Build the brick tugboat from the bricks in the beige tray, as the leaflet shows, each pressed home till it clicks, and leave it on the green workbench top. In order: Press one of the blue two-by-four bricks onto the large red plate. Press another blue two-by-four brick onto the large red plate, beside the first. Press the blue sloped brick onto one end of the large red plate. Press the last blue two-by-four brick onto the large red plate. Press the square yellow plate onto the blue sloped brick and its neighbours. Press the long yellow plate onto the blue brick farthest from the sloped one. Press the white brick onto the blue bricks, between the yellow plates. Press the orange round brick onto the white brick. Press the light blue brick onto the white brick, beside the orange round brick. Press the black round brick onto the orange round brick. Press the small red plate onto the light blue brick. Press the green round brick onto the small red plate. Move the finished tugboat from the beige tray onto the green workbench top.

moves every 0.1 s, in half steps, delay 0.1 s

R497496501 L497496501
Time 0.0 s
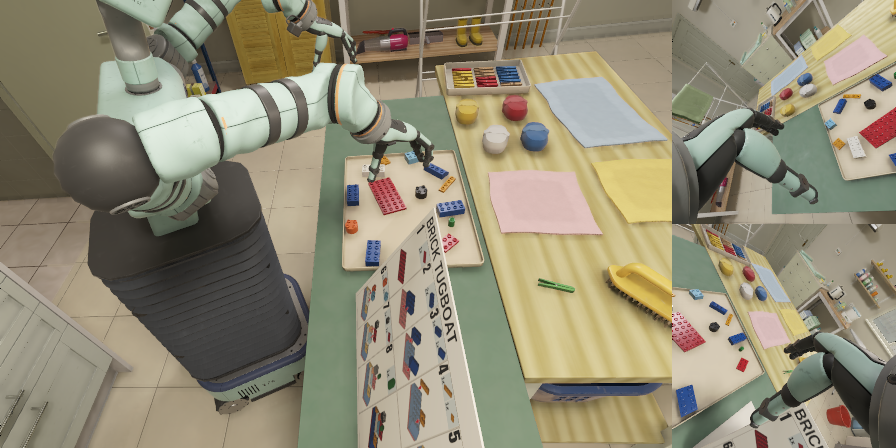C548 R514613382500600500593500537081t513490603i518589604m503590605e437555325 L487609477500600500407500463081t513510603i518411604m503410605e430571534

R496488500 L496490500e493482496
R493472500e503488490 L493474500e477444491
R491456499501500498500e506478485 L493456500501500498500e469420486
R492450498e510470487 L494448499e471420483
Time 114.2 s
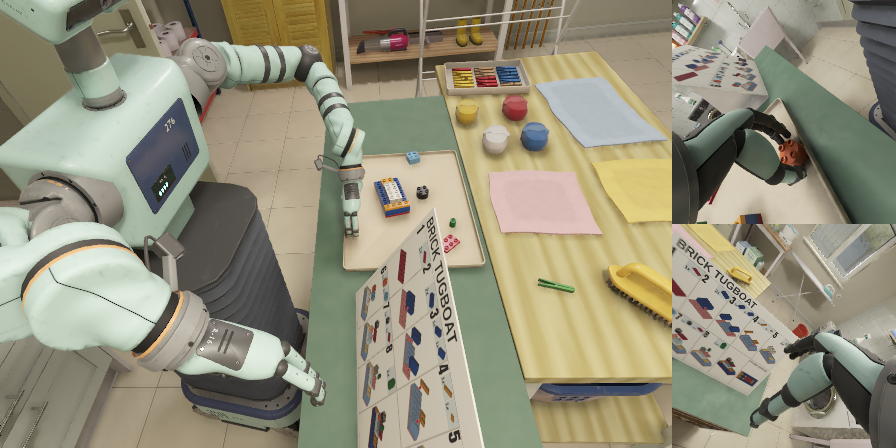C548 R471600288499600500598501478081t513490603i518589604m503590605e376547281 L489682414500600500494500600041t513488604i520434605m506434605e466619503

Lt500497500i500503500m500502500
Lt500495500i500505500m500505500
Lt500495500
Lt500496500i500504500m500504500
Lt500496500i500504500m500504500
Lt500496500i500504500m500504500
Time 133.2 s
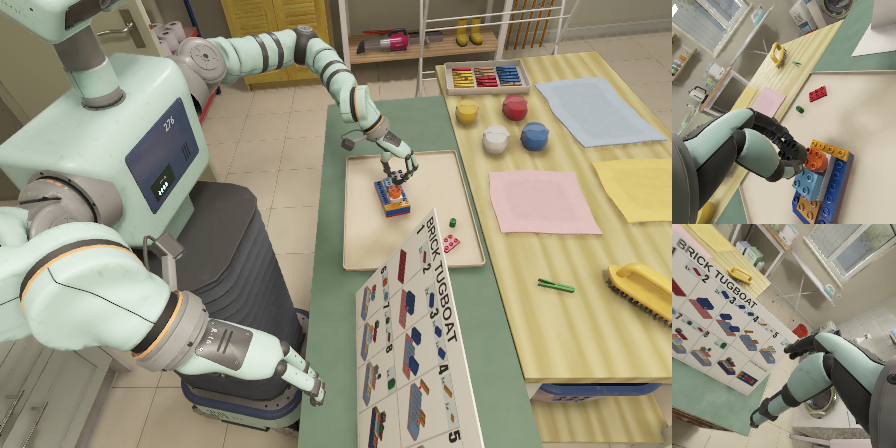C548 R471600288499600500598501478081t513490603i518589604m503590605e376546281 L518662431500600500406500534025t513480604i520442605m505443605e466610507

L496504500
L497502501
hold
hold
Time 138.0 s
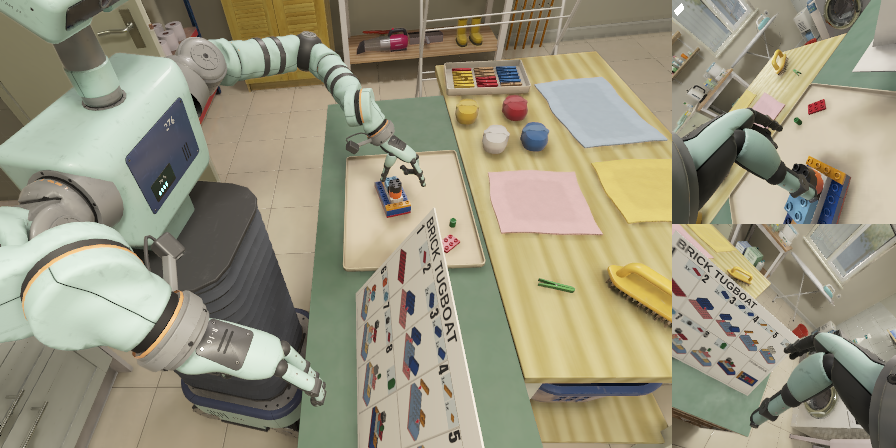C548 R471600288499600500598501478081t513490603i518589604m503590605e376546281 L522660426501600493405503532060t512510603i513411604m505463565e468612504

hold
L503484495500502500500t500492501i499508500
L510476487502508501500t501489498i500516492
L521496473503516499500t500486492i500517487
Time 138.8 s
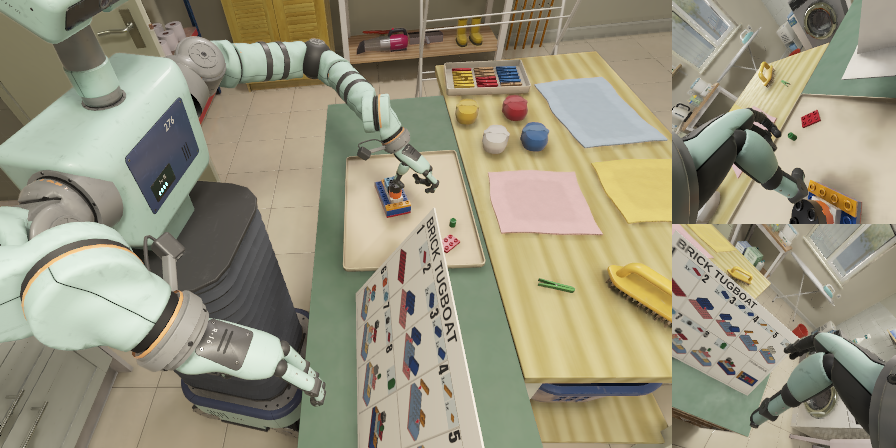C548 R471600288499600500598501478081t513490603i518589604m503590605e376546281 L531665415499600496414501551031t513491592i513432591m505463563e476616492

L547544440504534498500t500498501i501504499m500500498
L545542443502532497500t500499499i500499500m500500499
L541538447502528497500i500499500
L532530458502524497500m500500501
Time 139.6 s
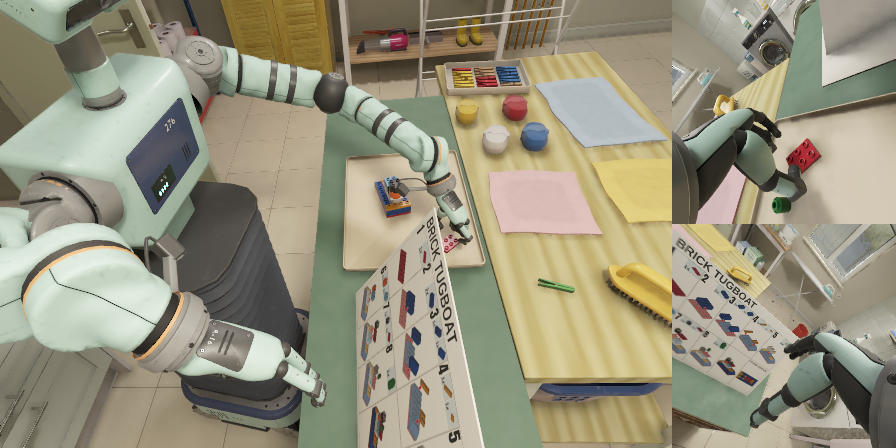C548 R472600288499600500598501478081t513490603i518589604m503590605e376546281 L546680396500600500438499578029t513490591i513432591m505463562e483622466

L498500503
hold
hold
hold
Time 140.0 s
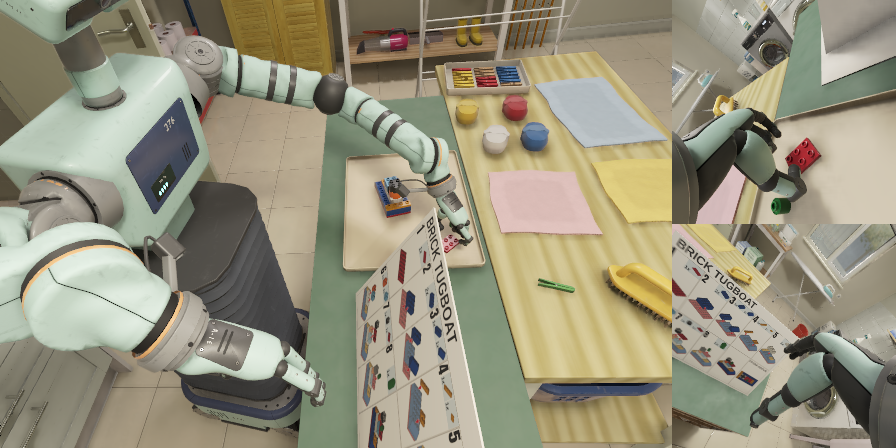C548 R471600288499600500598501478081t513490603i518589604m503590605e376546281 L546680396500600500438500578029t513490591i513432591m505463562e483622466

L495512504t500498500i500501500
L494526506t500495499i500504499m500500499
L496522507t500498500i500502500m499500500
L498512503t500497500i500503500m500500499
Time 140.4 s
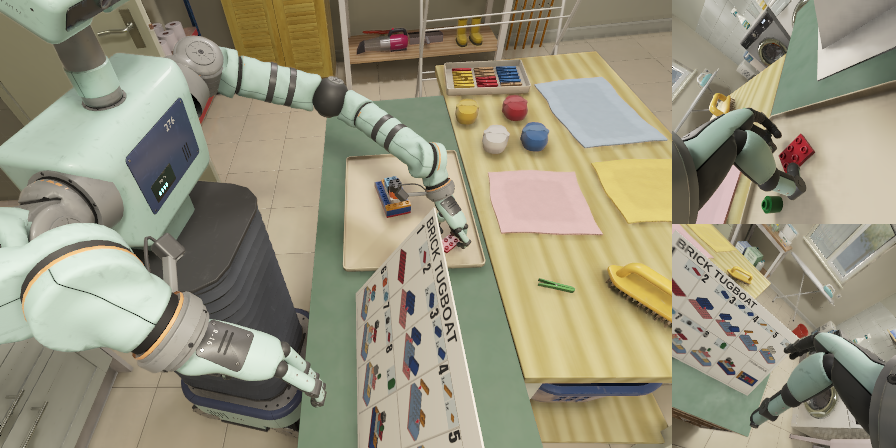C548 R471600288499600500598501478081t513490603i518589604m503590605e376546281 L546684397500600500438500578025t513486590i513435591m505463562e482624466

L499510502t501493499i501507499m500500498
L499510502t500501500i500500501m500500501
L497506501t500502500i500498501m500500501
hold
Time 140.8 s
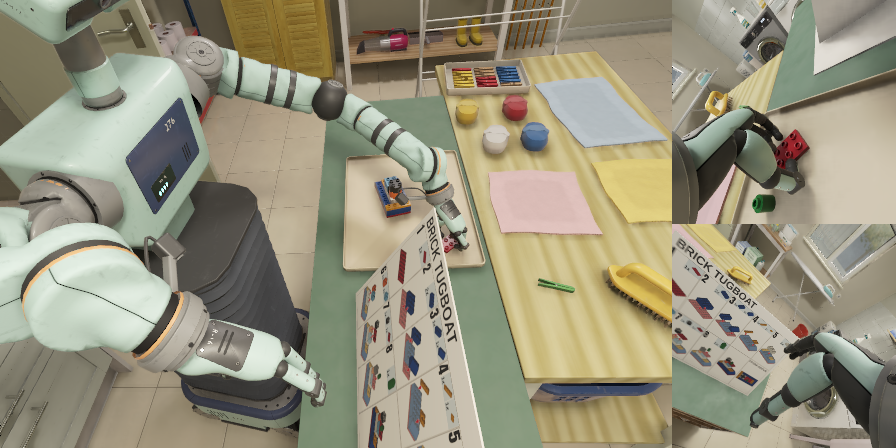C548 R471600288499600500598501478081t513490603i518589604m503590605e376546281 L546687397500600500438500578023t513485590i514436592m505463562e481626465

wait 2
Lt500495500i500505500
hold
Li501505500
Lt501498500i501505500
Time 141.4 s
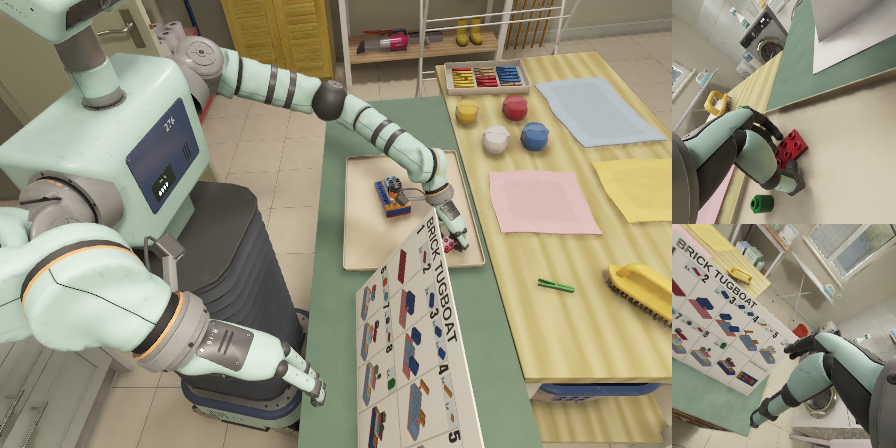C548 R471600288499600500598501478081t513490603i518589604m503590605e376546281 L546687397500600500438500578018t513482590i514439592m505463562e481626465

Li501505500
Lt500503500i500501500
Lt500499499i500502499
Lt500497499i500503498m500500498
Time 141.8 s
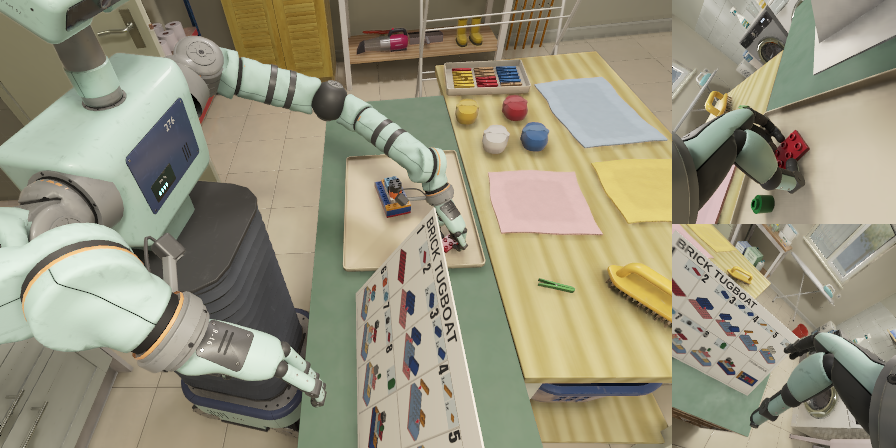C548 R471600288499600500598501478081t513490603i518589604m503590605e376546281 L546687397500600500438500578017t514483590i514443592m505463562e481626465

L498490503t500496499i500504498m500500497
L498476503498500499500t500495499i501505498
L495460504498496499500i501507498m500500497
L492446509500490500500t500495498
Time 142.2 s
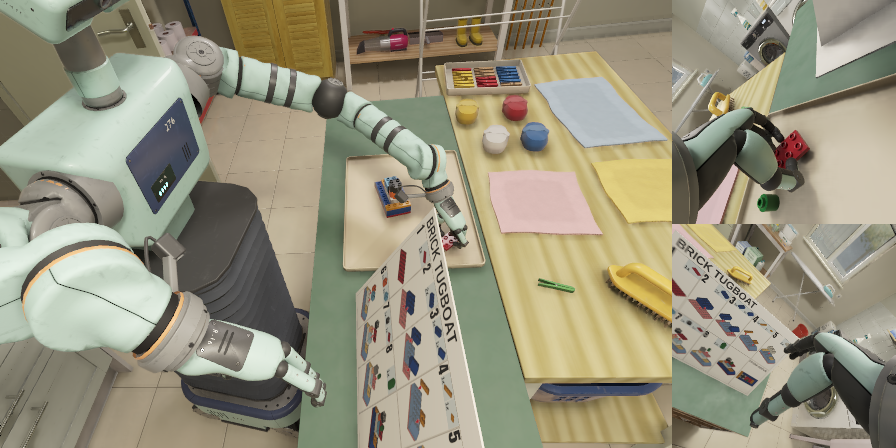C548 R472600288499600500598501478081t513490603i518589604m503590605e376546281 L546683397501600500437501577016t514482591i514442591m505463559e482624468

L482442527500478500500t500494498i501508498m500500497
L465446551499462502500
L452454569499452502500
L447458578500450500500t500493497i501508496m500500498
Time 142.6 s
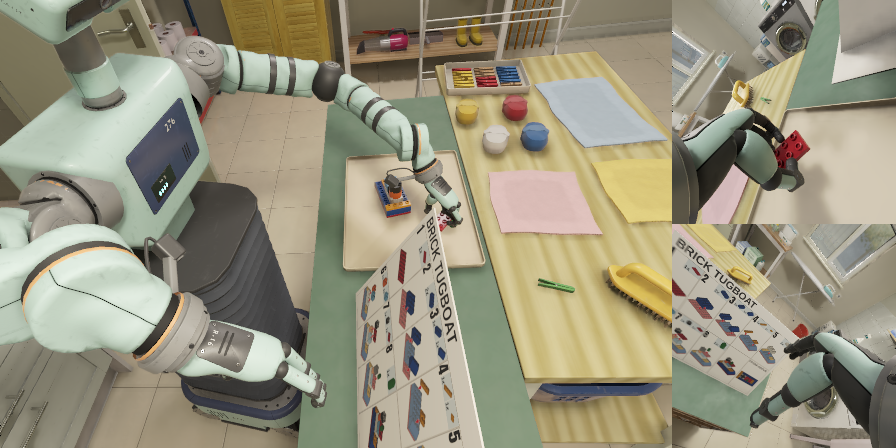C548 R471600288499600501598501478081t513490603i518589604m503590605e376546281 L539671407500600500419501558016t514482591i514442592m505463556e479619482

L445462581500448500500e472476574
L444464583501448503500
L444464583501448503500m500499498
L445464581502448501500
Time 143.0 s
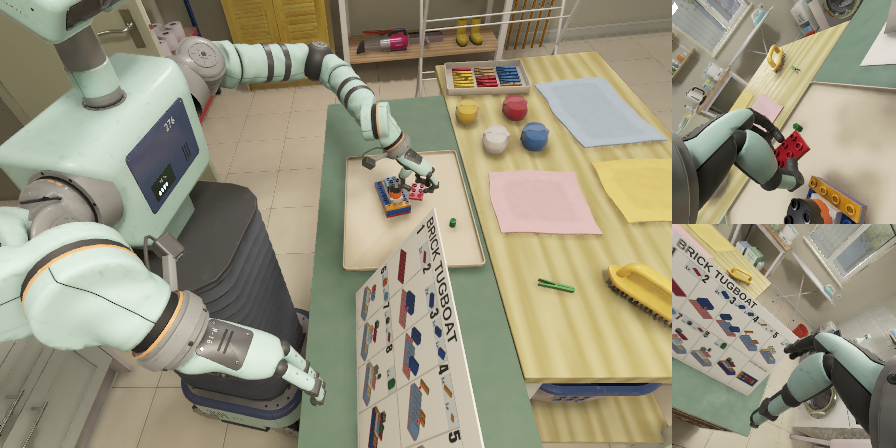C548 R471600288499600500598501478081t513490603i518589604m503590605e376547281 L527663425501600499403501523016t514481591i514442592m505463554e472613498

L449468579502450501500
L452476574501454503500
L462494556501462503500
L478518529502474501500
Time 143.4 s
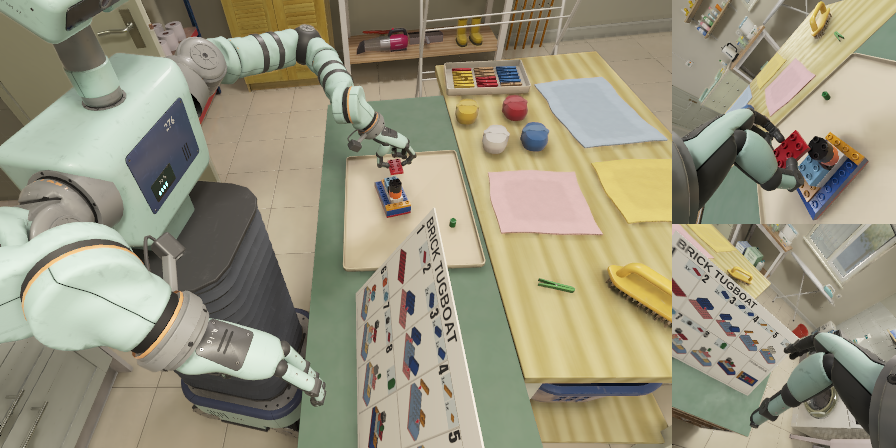C548 R471600288499600500598501478081t513490603i518589604m503590605e376546281 L517659440501600499401501489017t514481591i514442592m505462553e466608507

L491528511502484501500
L498518503
L499506502
L497502501
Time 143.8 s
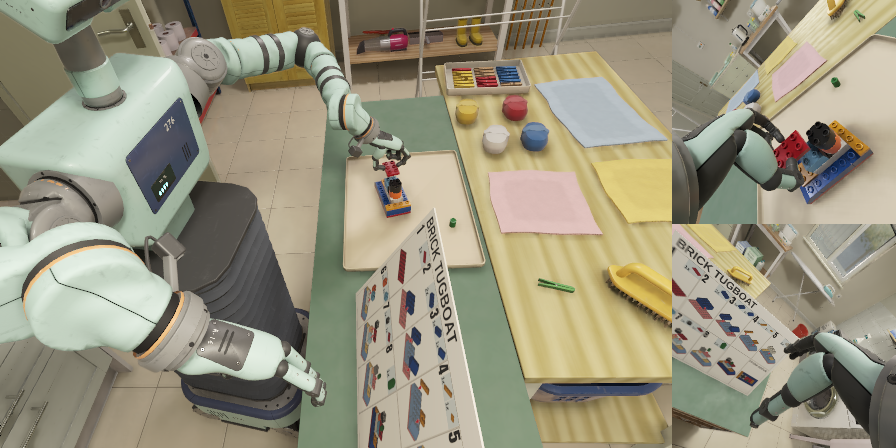C548 R472600288499600500598501478081t513490603i518589604m503590605e376546281 L517663441501600500402501482017t514481591i514442592m505462553e466610507

hold
hold
hold
hold
L498506503492502502500
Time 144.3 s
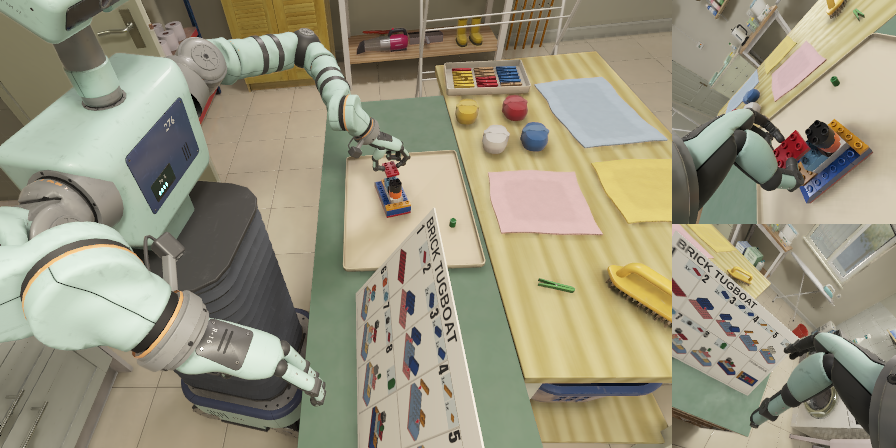C548 R471600288499600500598501478081t513490603i518589604m503590605e376546281 L516664441501600500402501482017t514481591i514442592m505462553e466610507

L495514504487504502500
L496518502
L499522502497500501500
L501516498
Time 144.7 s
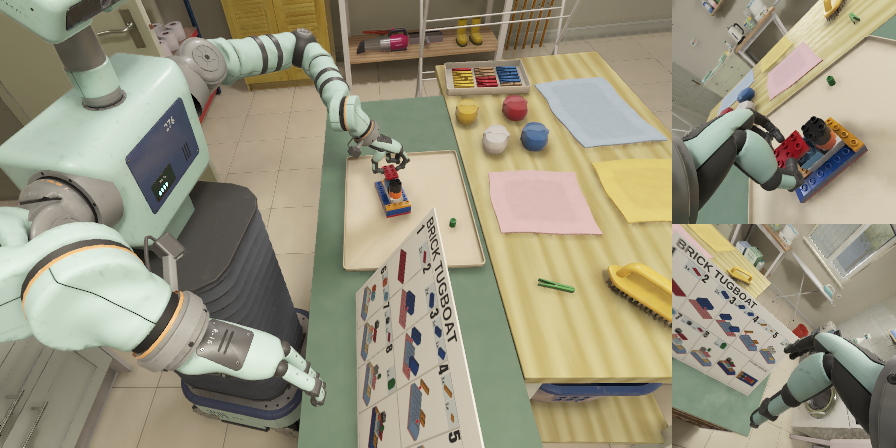C548 R471600288500600500598501478081t513490603i518589604m503590605e376546281 L516667441500600494401499483017t514481591i514442592m505462553e464612508

L498508496
L498504499
L499502502
L499502502
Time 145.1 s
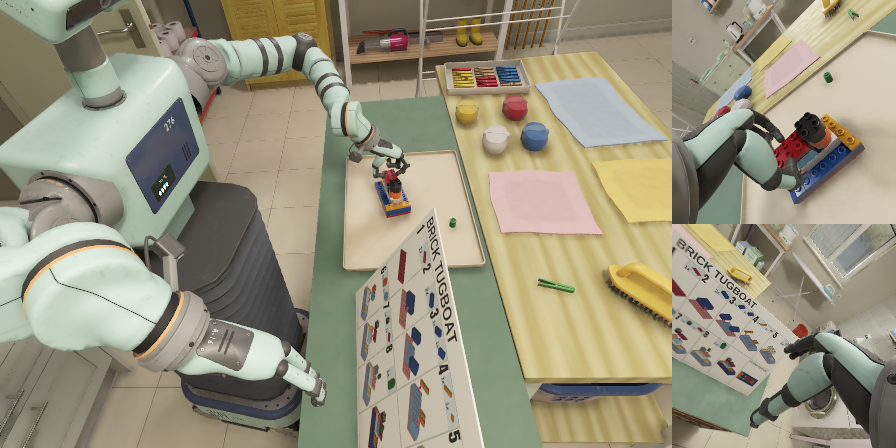C548 R471600288499600500598501478081t513490603i518589604m503590605e376546281 L516670441499600494401498483017t514481591i514442592m505462553e464613508

hold
hold
hold
L499498502t500497499i501504499
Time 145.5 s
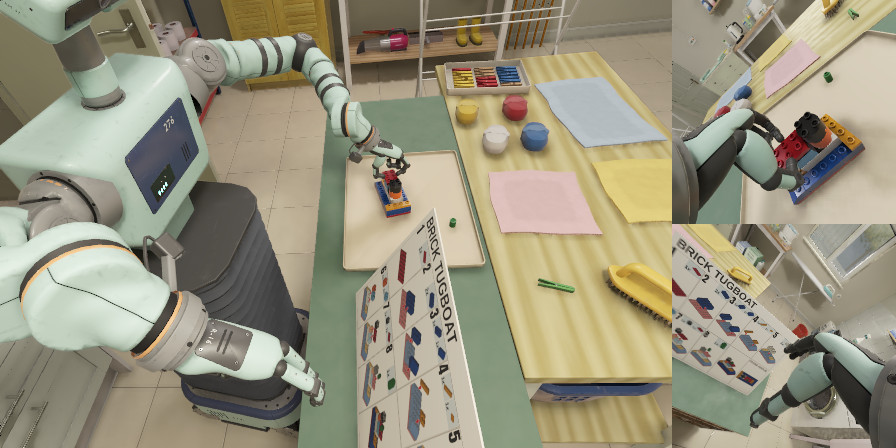C548 R471600288499600500598501478081t513490603i518589604m503590605e376546281 L516670441499600494401498483017t514481591i514442591m505462553e464614508

L497494501t501500500i500501500
L497492501t500501500i500499500
L497488501t500502500i500498500
L497482501t499503500i499497500
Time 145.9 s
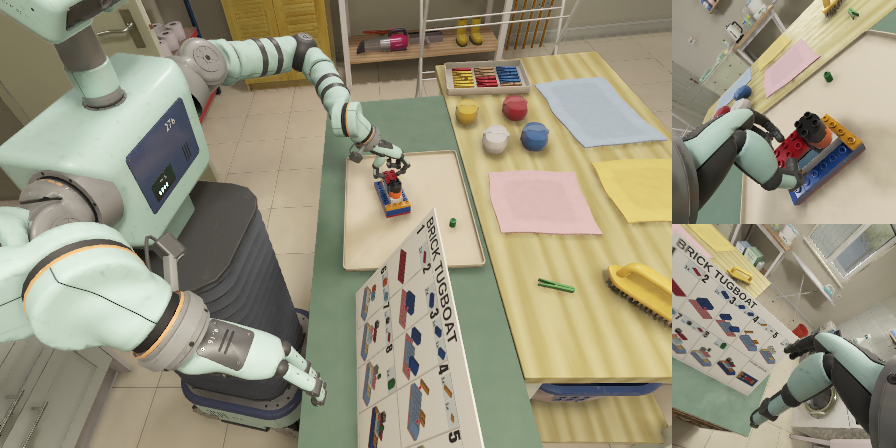C548 R471600288499600500598501478081t513490603i518589604m503590605e376546281 L516670441499600494401498483017t514482591i514442592m505462553e464613508

L503478499t499506500i499493500m500501503
L524486495505500499500t499504500m500500505
L541500494513500498500t499502499m500500505
L531510495m500500505
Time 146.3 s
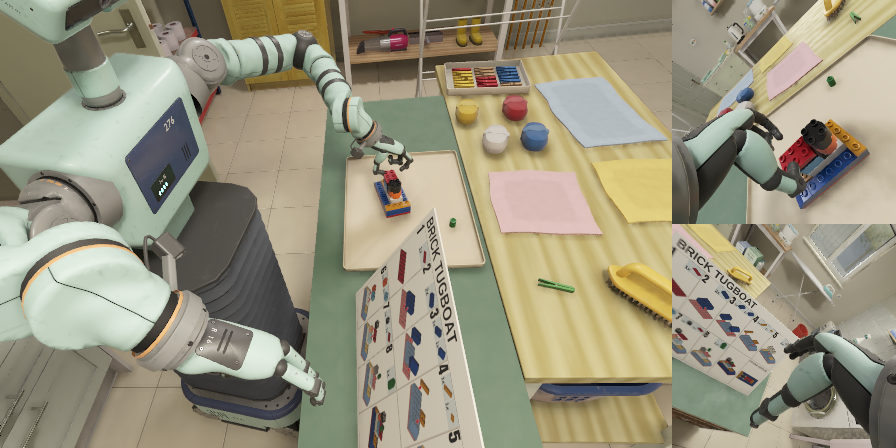C548 R471600288500600500598501478081t513490603i518589604m503590605e376546281 L520667440500600497401499483026t513487591i513435592m505463557e467613505

L510514499m500501504
L499518502m500501503
L496518502m500500502
L496520502
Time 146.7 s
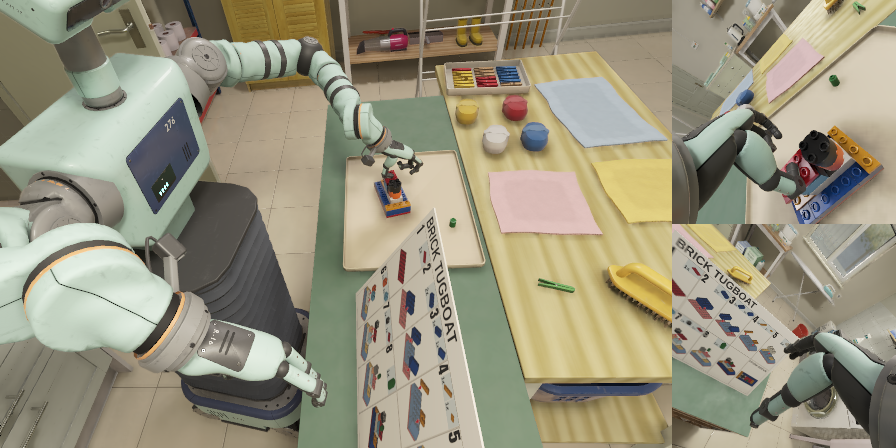C548 R471600288500600500598501478081t513490603i518589604m503590605e376546281 L523670440500600500401500483025t513487590i513434592m505464561e467615503

L496526502
L498526503
L499522506t501502501
L499500506t501503501e500492504
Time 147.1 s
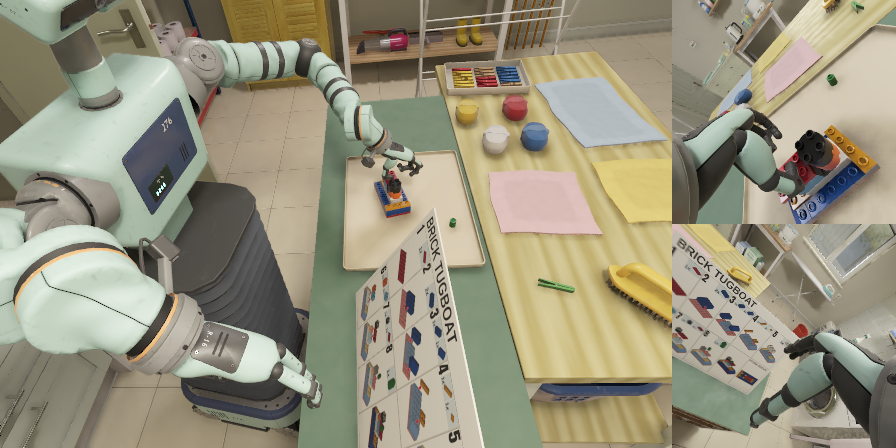C548 R470600288500600501598500478081t513490603i518589604m503590605e376546281 L523671439499600499401498483024t512486590i513434592m505463562e468615503

L497476505
L498472503t500503501
Lt500501500
Lt500499500
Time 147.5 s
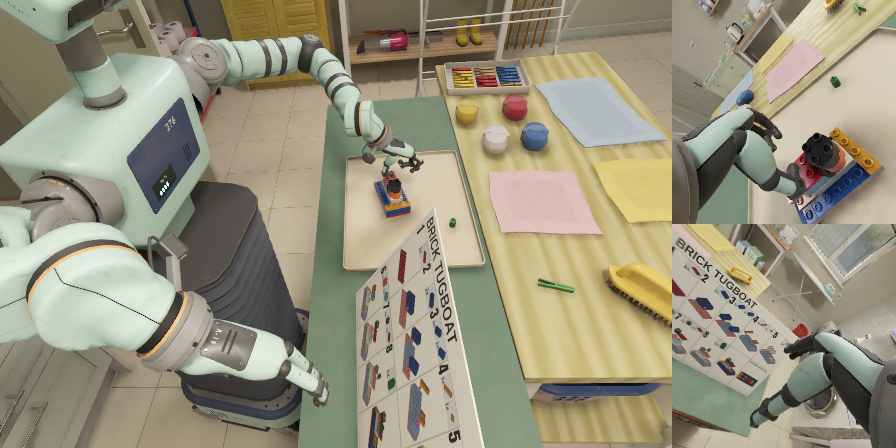C548 R472600289499600500598501478081t513490603i518589604m503590605e376546281 L523668440499600500401499483027t513488591i513434592m505463562e468612504

hold
L500494500t500497500i500503500
L502478501t501495500i501505500
L505462496500502500500
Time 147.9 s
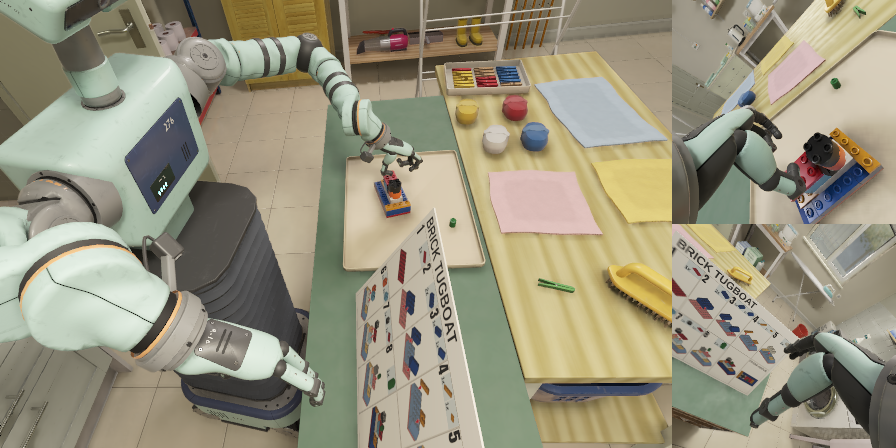C548 R471600288500600500598501478081t513490603i518589604m503590605e376546281 L523666440500600500401500483024t513486591i513436592m505463562e468611504

L521474476
L543494456500504500500i500501500
L558514441500506500500
L565524434501508498500t499499499i500503499
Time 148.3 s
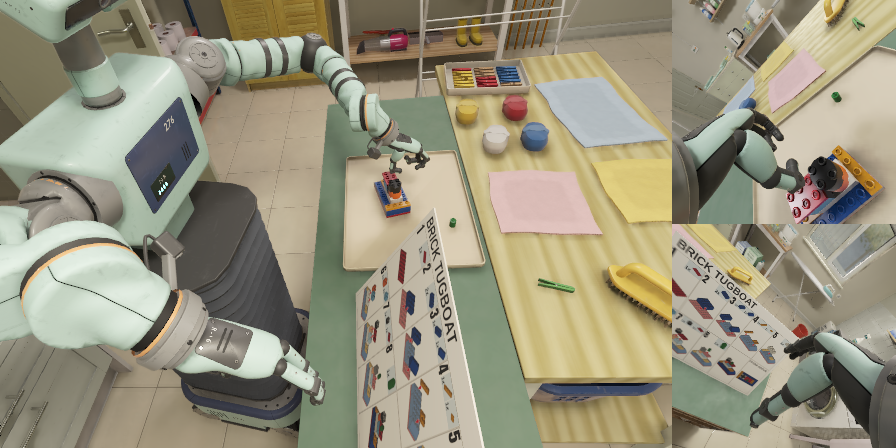C548 R471600288500600500598500478081t513490603i518589604m503590605e376546281 L530663433500600500401500486019t514483591i514439592m505463562e474614495

L566528432501508498500t500499500i500500499
L565530434499506497500i500499500
L560530438499506497500
L550532446499506497500
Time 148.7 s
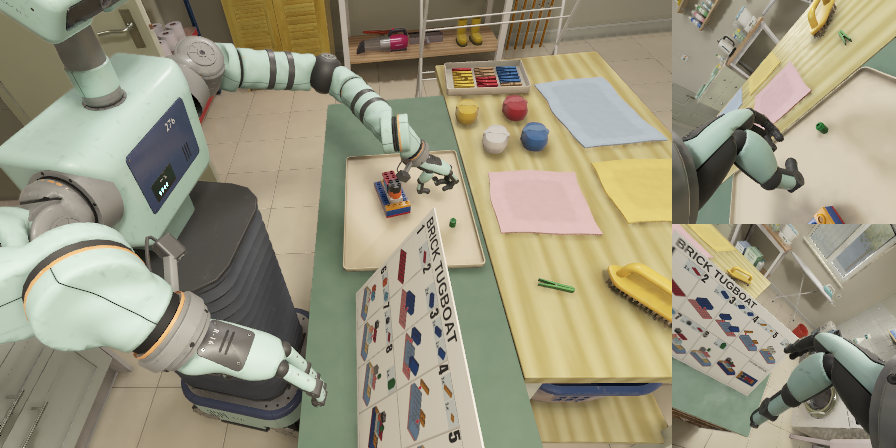C548 R472600288499600500598501478081t513490603i518589604m503590605e376546281 L545670418499600500400499491017t514482591i514440591m505463562e481619477

L532538466499504497500
L514542485498504499500
L505528496
L499510502
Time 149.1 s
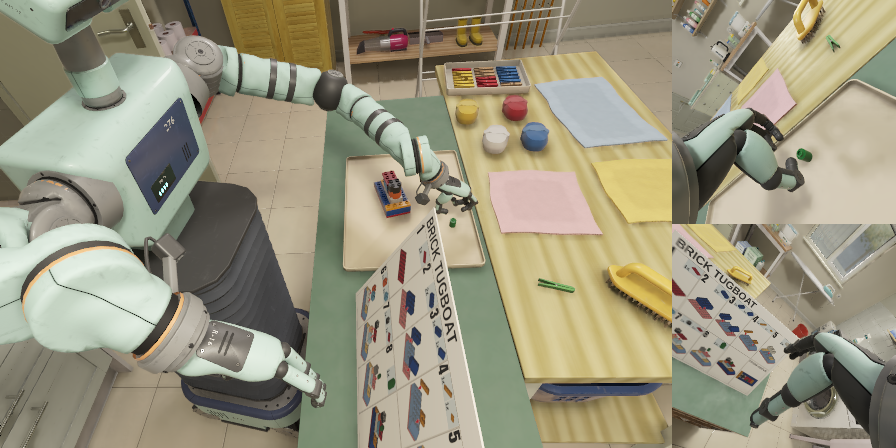C548 R472600288499600500598501478081t513490603i518589604m503590605e376546281 L551679412499600500400499494018t514481591i514439591m505463562e482622469

L498502503
L499500502
hold
L497498501
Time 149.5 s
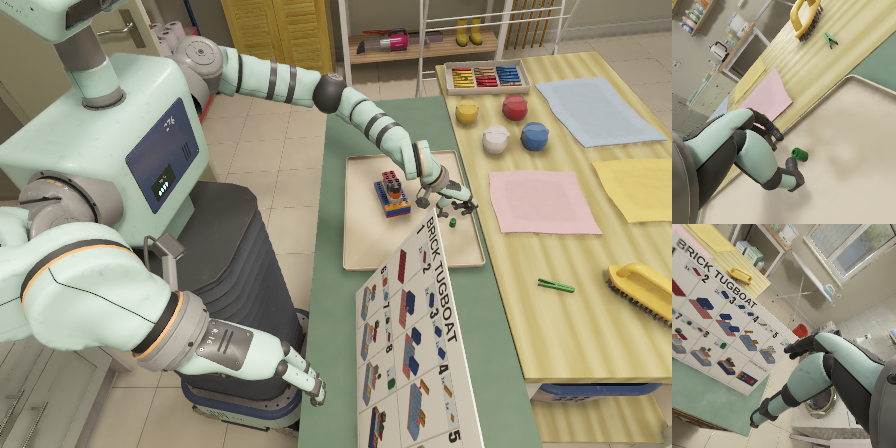C548 R471600288499600500598501478081t513490603i518589604m503590605e376546281 L551680412500600500400500494018t514481591i514439591m505463562e482623469

hold
hold
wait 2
L499512502501508498500i500501500
L499526502501516498500t500495499i500505499m500500499
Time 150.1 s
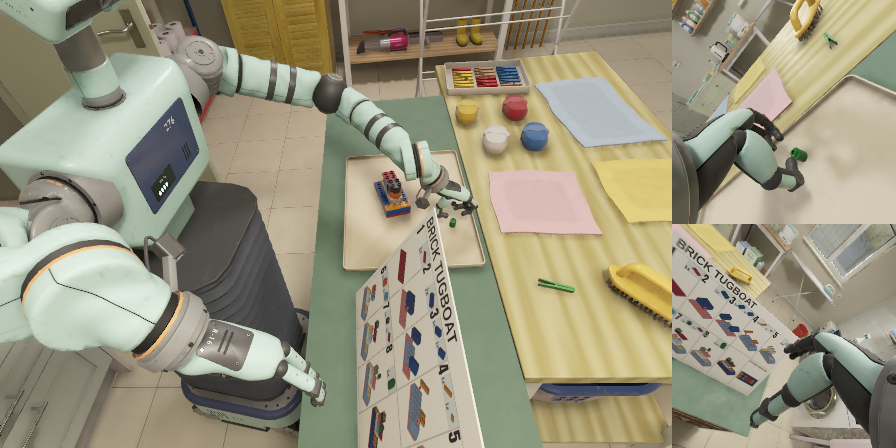C548 R471600288499600500598501478081t513490603i518589604m503590605e376546281 L551681412500600500400500497017t514481591i514439591m505463562e482623469

L498524503500512500500t500498500i500502500m500500501
L498516503t500496499i500503499m500501500
Lt500492497i501508497m500500498
Lt500501500i500501500m499500500
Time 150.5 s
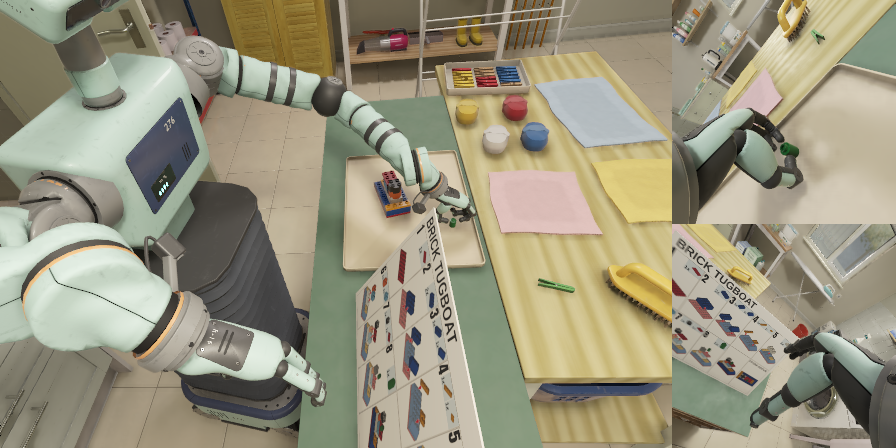C548 R471600288499600500598501478081t513490603i518589604m503590605e376546281 L551686412500600500400500502010t514476590i515444590m505464562e481625469

Lt500498499i500504499m500500499
Lt500504502i499496502m500500502
hold
Lt501500501i500501501m500500501
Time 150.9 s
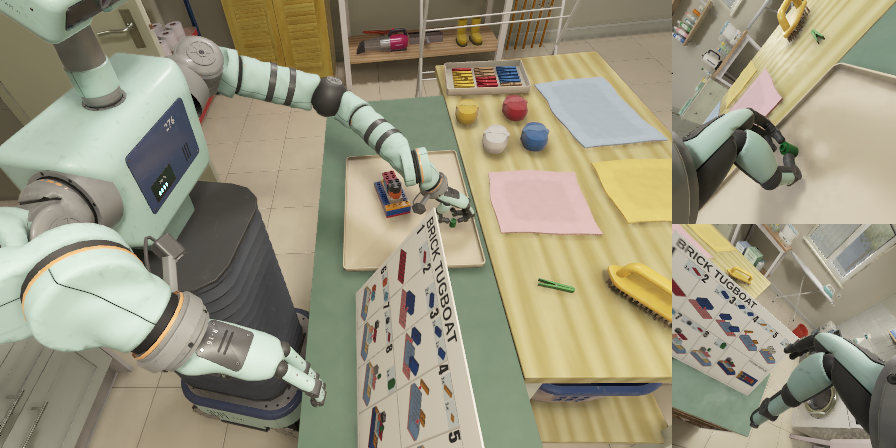C548 R471600288499600500598501478081t513490603i518589604m503590605e376546281 L551686412500600500400500502011t514477590i514444591m505464562e481625469

Lt501496500i501504500
Lt500495500i500505500
Lt500496500i500505500
Li500505500
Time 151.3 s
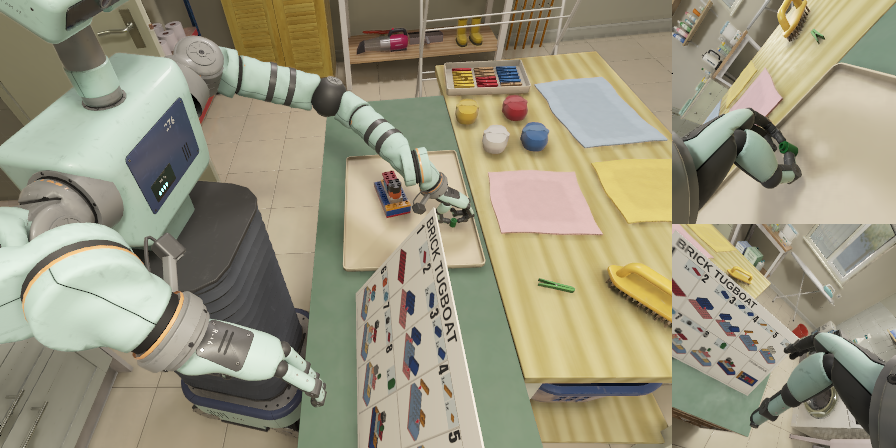C548 R471600288499600500598501478081t513490603i518589604m503590605e376546281 L551686412500600500400500502005t515474591i515448592m505464562e481625469

Lt500501499i500501499
Lt500497497i501504497m500500498
Lt501493496i502507496m500500497
hold
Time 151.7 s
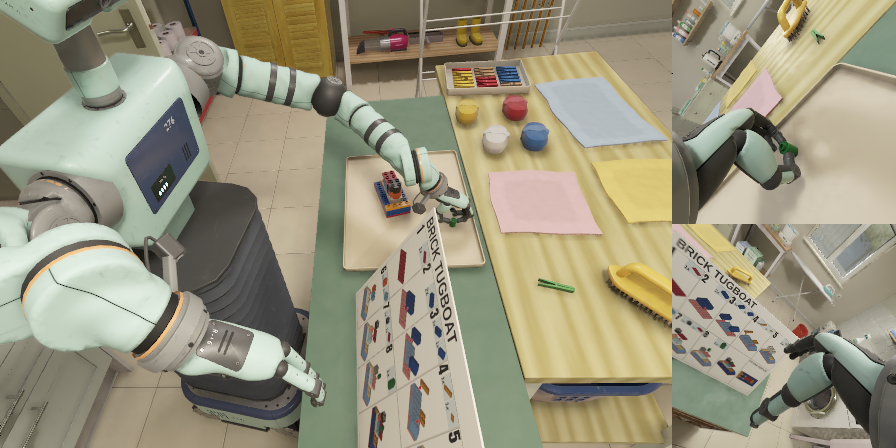C548 R471600288499600500598501478081t513490603i518589604m503590605e376546281 L551686412500600500400500502004t514473590i516450591m505464561e481625469

L497488501t501492497i501508497m500500497
L497474501e509486505
L490460508500498500500t501491497m500500497e508480518
L480452518500494500500t501491496e501480531
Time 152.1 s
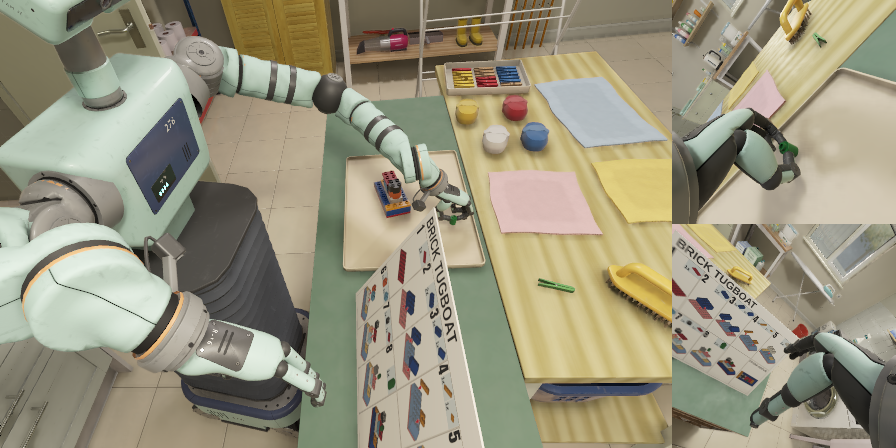C548 R472600288499600500598501478081t513490603i518589604m503590605e376547281 L551681412500600500400500501004t515473590i515450591m505464557e482622471

L462452536499492502500
L446456552499492502500m500500498
L435458559500490500500
L432458564500488500500
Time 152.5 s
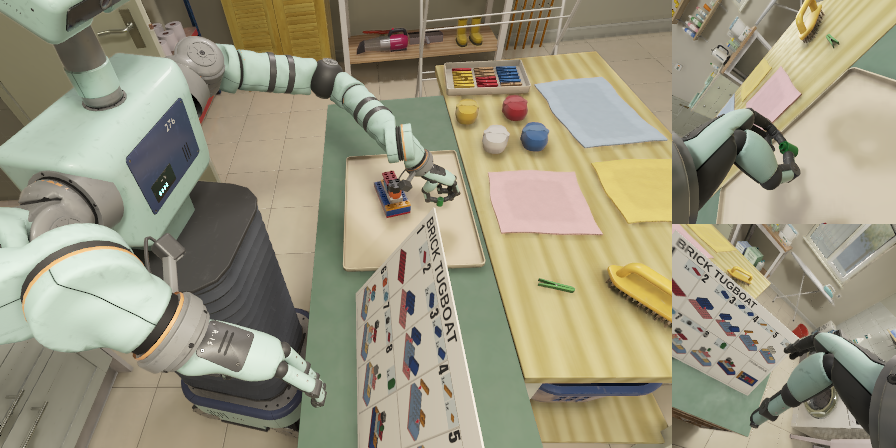C548 R471600288499600500598501478081t513490603i518589604m503590605e376547281 L540671422501600500400501494004t515473590i515450591m505464555e478618485

L432460564499488502500m500499498
L433460562501490503500
L435462559502490501500
L442466551502490501500
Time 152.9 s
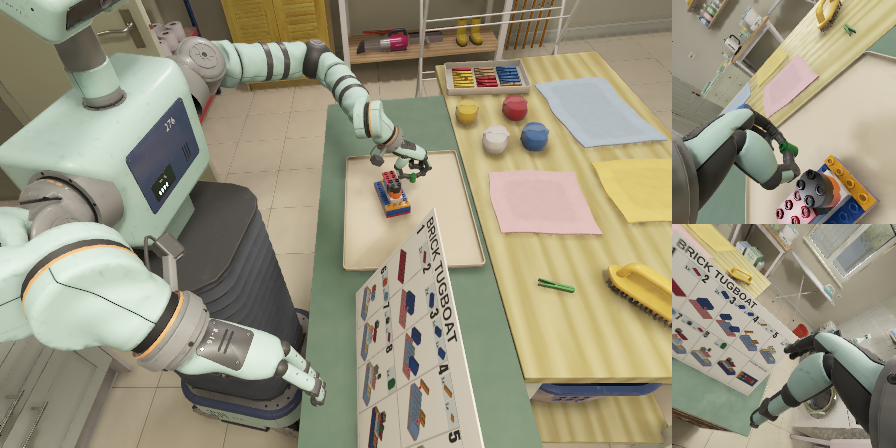C548 R471600288499600500598501478081t513490603i518589604m503590605e376547281 L526663435501600500401501486004t515473590i515450591m505463553e471612501

L456484539501492503500e479472536
L470502527
L485508514
L494506506
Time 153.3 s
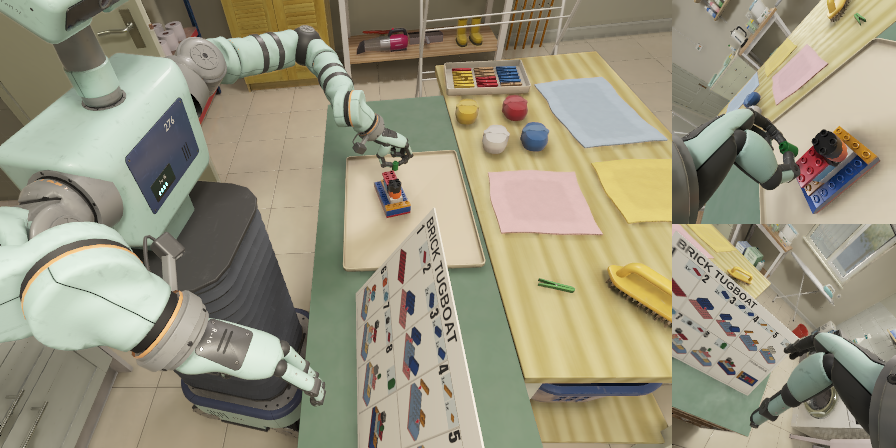C548 R471600288499600500598501478081t513490603i518589604m503590605e376547281 L519662441500600500401500483004t515473590i515450591m505463553e467609507

L499502502500498500500
L499500502
hold
hold
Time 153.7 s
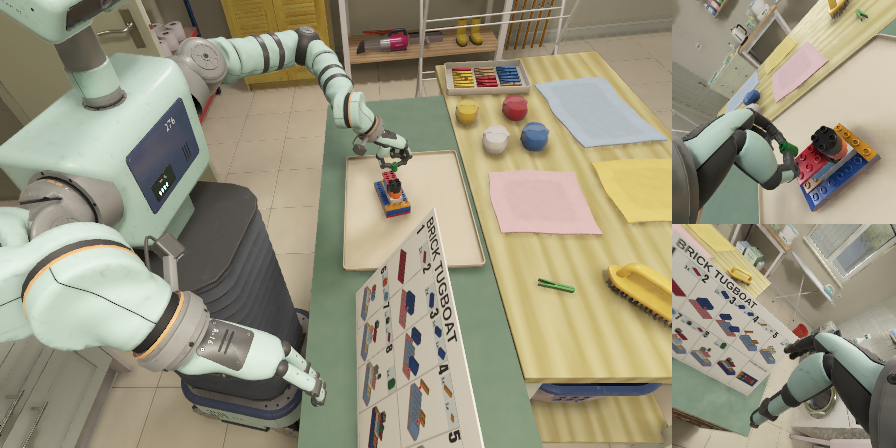C548 R471600288499600500598501478081t513490603i518589604m503590605e376547281 L519663442500600500402500482004t515473590i515450591m505463553e467609507

hold
L496512500500500496500
L494524499502500492500
L494518499
L496508500
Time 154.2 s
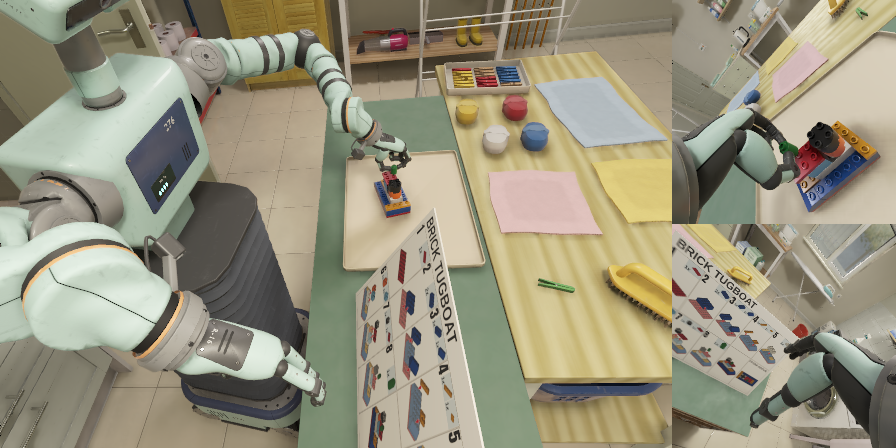C548 R471600288499600500598501478081t513490603i518589604m503590605e376547281 L518666442503600501402504482004t515473590i515450591m505463553e466612506

L499502502
L499502502
L499502502
hold
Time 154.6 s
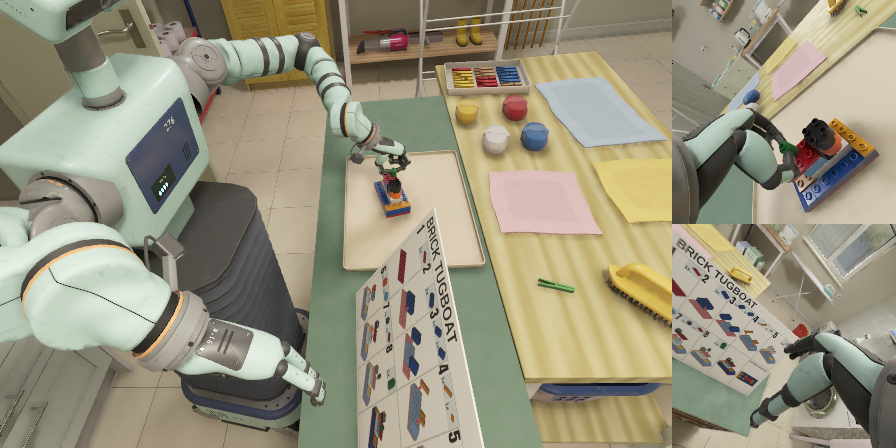C548 R471600288499600500598501478081t513490603i518589604m503590605e376547281 L518668442504600501402504482004t515473590i515450591m505463553e466613506

L499500502
hold
hold
hold
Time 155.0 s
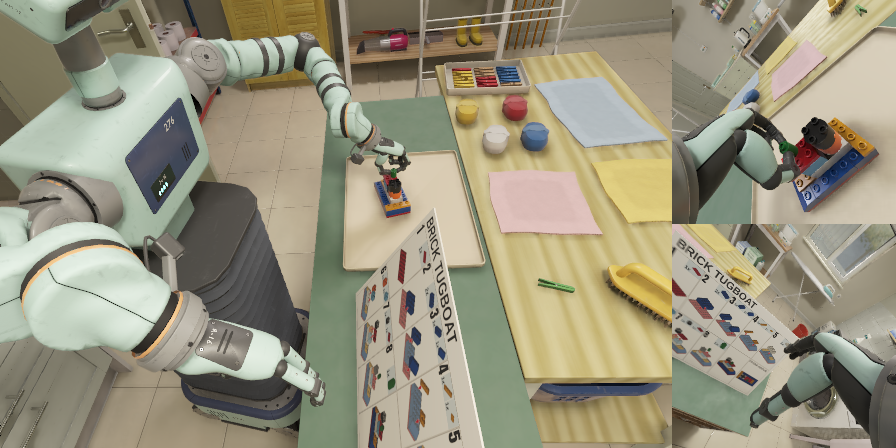C548 R471600288499600500598501478081t513490603i518589604m503590605e376547281 L518668442504600501402504482004t515473590i515450591m505463553e466613506

L497502501t502491496i502509496
L497506501
L499508502
L500508500
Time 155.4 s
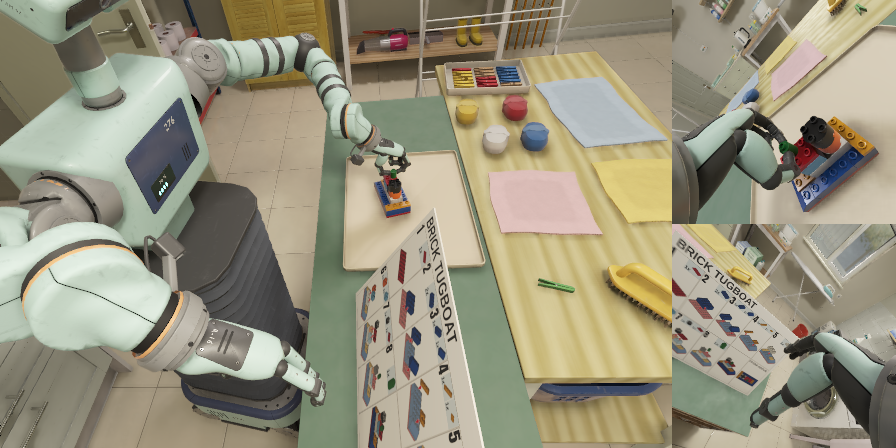C548 R471600288500600500598501478081t513490603i518589604m503590605e376546281 L518668442504600501402504482004t515473590i516450591m505463553e466613506

L500508500
hold
hold
hold
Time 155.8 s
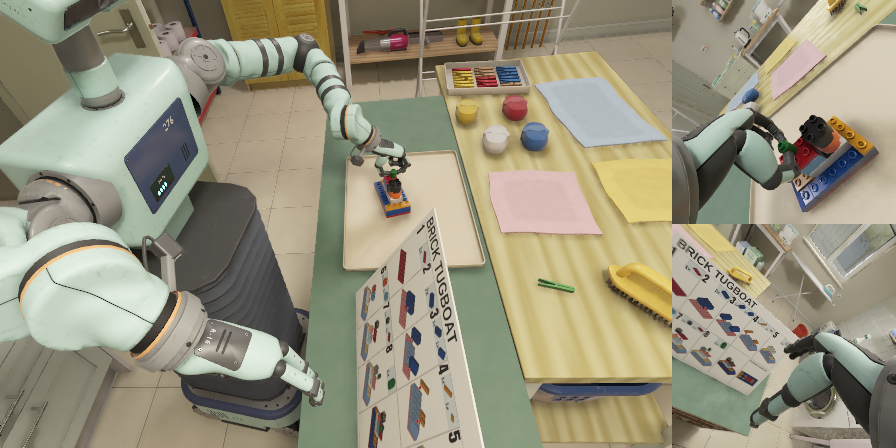C548 R471600288500600500598501478081t513490603i518589604m503590605e376547281 L518669442504600501402504482004t515474590i516450591m505463553e466613506

L497500501t501493498i500507497
L497496501t500497499i500502499
L497494501t500501500i500499500
L497492501t500502500
L499486502t500502500i500498500
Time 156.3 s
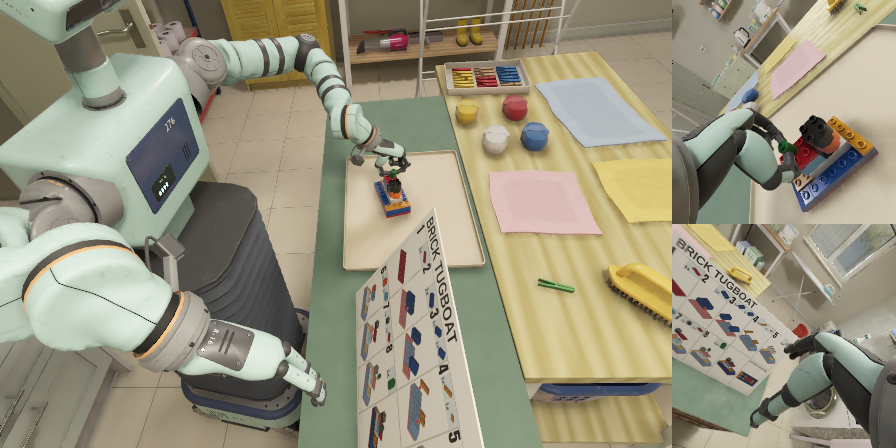C548 R472600288499600500598501478081t513490603i518589604m503590605e376547281 L518669442504600501402504482006t515474590i516449592m505463553e466613506

L498478499t500503500i500498500
L496472495t500505500i500494500m500500501
L493466491i499494500m500501505
L490466485t500501500m500501506
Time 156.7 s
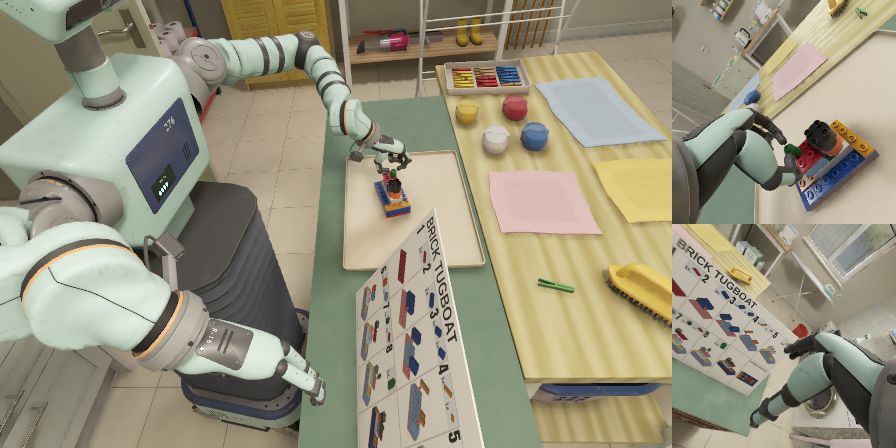C548 R471600288499600500598501478081t513490603i518589604m503590605e376547281 L518664441504600501402504482012t515479590i516445592m505463554e466611506

L490470482m500501506
L493480489m500500504
Lm500500503
hold
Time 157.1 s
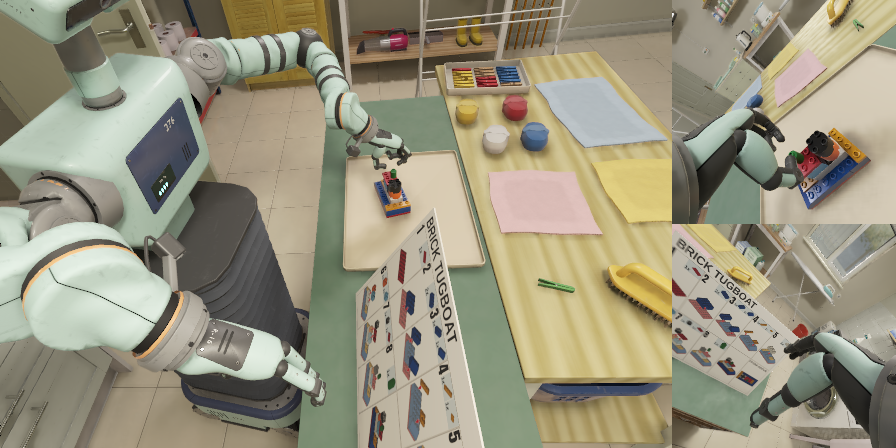C548 R471600288499600500598501478081t513490603i518589604m503590605e376547281 L516659438504600501402504482013t515479590i515442592m505464561e468610505

hold
Lt500501501i499499501m500500501
Lt500506507i499493508m500499510
Lt500517513i501481513m499491527
Lt499525512i504474510m499467539
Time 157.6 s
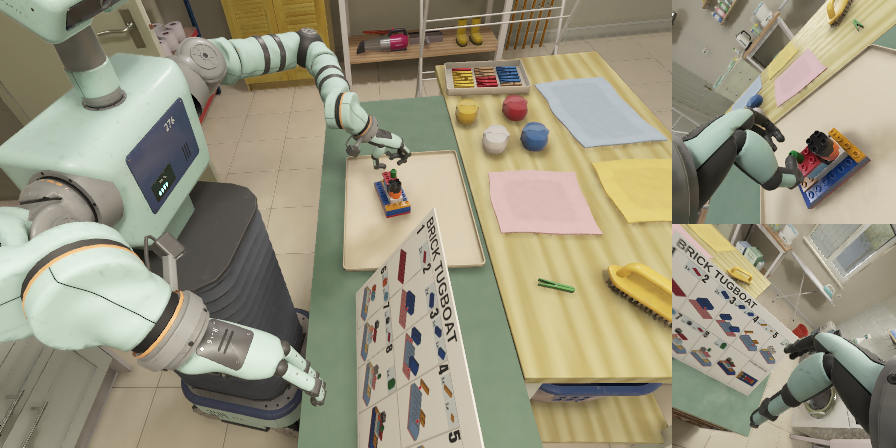C548 R471600288499600500598501478081t513490603i518589604m503590605e376547281 L516659438504600501402504482019t515482594i514437597m505464568e468610505

Lt500525506i504480504m500450531
Lt499516501i505491501m501461516
Lt499507499i503496500m501478502
Lm501490500
